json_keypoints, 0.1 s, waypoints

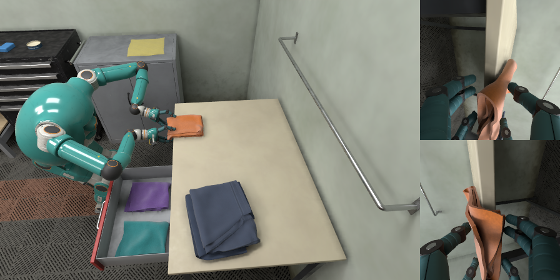R 612 0 791, 94 27 -22, -22 -2 -97, 57, tips 0 -40 145, 12 35 147, -12 32 147. L 598 112 794, 94 -9 -32, 32 4 95, 55, tips 0 40 145, 12 -32 147, -12 -33 147. Base. Camera 855 -966 1802, -2 67 -74, 100 2 0
{"right": {"points": [499.3, -32.4, 817.7, 620.3, 1.2, 828.8, 603.1, -0.2, 753.8], "thumb": [0.0, -40.4, 145.2], "index": [11.5, 35.0, 146.7], "middle": [-11.5, 32.2, 146.7]}, "left": {"points": [484.2, 122.3, 832.3, 609.5, 113.3, 829.8, 585.6, 110.4, 758.9], "thumb": [0.0, 39.6, 145.2], "index": [11.5, -31.8, 146.5], "middle": [-11.5, -32.9, 146.5]}, "base": [0.0, 0.0, 0.000]}

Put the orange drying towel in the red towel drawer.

{"right": {"points": [500.8, -32.5, 826.9, 620.9, 1.0, 827.3, 602.3, -0.4, 762.0], "thumb": [0.0, -35.4, 145.2], "index": [11.5, 30.0, 146.7], "middle": [-11.5, 27.2, 146.7]}, "left": {"points": [485.8, 122.7, 839.1, 609.4, 113.4, 829.0, 586.7, 110.9, 767.3], "thumb": [0.0, 34.6, 145.2], "index": [11.5, -26.8, 146.5], "middle": [-11.5, -27.9, 146.5]}, "base": [-0.3, -0.2, 0.000]}
